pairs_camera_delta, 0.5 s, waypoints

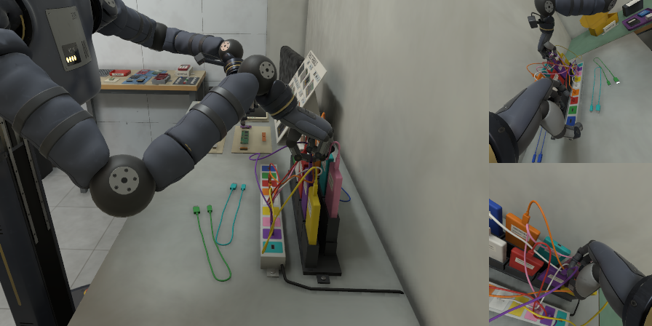R 141 1 782, 6 88 46, 100 -2 -9, 0, tips 17 38 106, 19 53 109, 7 46 62, -10 44 56, -22 42 50. L -19 -118 1050, -2 98 20, -37 -20 91, 44, tips 15 -7 120, 15 -87 121, 6 -44 74, -10 -40 66, -22 -39 60. Base. Camera 1265, 1 -90 -44

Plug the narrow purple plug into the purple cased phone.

R: position x=-1 y=+10 z=+5 rotation rx=+0.0 ry=-0.1 rz=+0.1 thumb thumb_x=+3 thumb_y=+21 thumb_z=-13 index index_x=+5 index_y=-20 index_z=-15 middle middle_x=+0 middle_y=-1 middle_z=+1 ring ring_x=+0 ring_y=+0 ring_z=+0 little little_x=+0 little_y=+0 little_z=+1 | L: position x=+0 y=+0 z=+0 rotation rx=-0.4 ry=-0.2 rz=+0.1 grip=+1 thumb thumb_x=+0 thumb_y=+0 thumb_z=+0 index index_x=+0 index_y=+0 index_z=+0 middle middle_x=+0 middle_y=+0 middle_z=+0 ring ring_x=+0 ring_y=+0 ring_z=+0 little little_x=+0 little_y=+0 little_z=+0 | base forward=+0 left=+0 turn_left=+0.0
